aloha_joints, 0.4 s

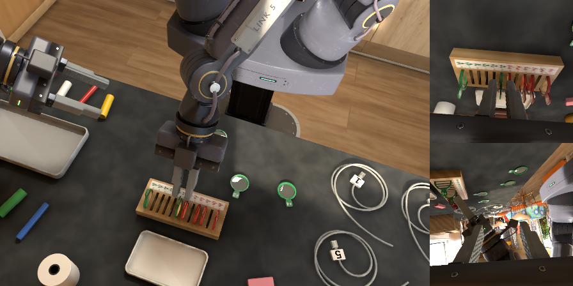R joints 48 58 66 71 -11 91 -88, 493 -200 164, -27 83 -50, -96 -25 10, 50. L joints -44 52 -21 92 -35 28 59, 559 -18 56, 48 2 -88, -3 100 0, 12. Torso joints 469. Camera 815 85 659, -52 -11 -84, -32 94 7
[-0.770, 0.903, -0.359, 1.604, -0.614, 0.487, 1.037, 0.11, 0.844, 1.008, 1.159, 1.243, -0.194, 1.582, -1.543, 0.45, 0.469]

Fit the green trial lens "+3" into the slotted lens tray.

[-0.788, 0.900, -0.364, 1.615, -0.614, 0.487, 1.051, 0.11, 0.844, 1.008, 1.159, 1.243, -0.194, 1.582, -1.543, 0.45, 0.469]
